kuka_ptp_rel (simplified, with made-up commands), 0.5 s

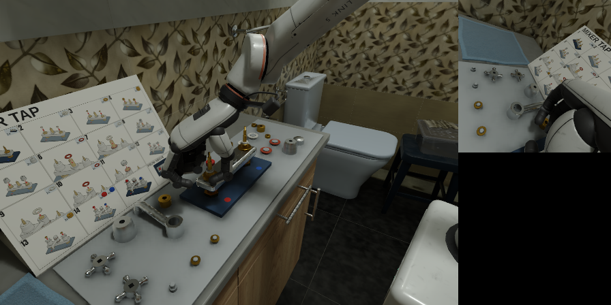R joints -12 14 117 43 38 -92, 561 229 89, -3 3 -100, 58 82 0, 17, tips 24 39 155, 24 94 156, 9 61 105, -14 58 92, -30 55 84. Torso joints 520. Base. Camera 192 515 453, 60 -61 -52, -72 -69 -2

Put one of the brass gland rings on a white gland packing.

PTP_REL {A1 -7.36, A2 -2.35, A3 11.16, A4 20.89, A5 -14.32, A6 -1.42}
SET_ring({ring_x 0.1, ring_y -0.7, ring_z 1.1})
